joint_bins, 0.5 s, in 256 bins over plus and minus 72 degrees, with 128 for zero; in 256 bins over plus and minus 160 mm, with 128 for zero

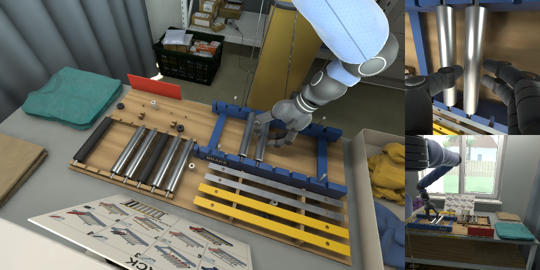R joints 98 13 -129 106 -72 -1 95, 650 -115 80, -2 -34 -94, 7 94 -34, 31, tips 0 -27 176, 15 26 178, -15 26 178. Torso joints 823. Base. Camera 1105 -225 653, -57 -14 -81, -24 97 0

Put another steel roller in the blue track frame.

138 145 127 136 132 129 116 54 128 127 128 128 129 128 128 128 128 127 128 128 128
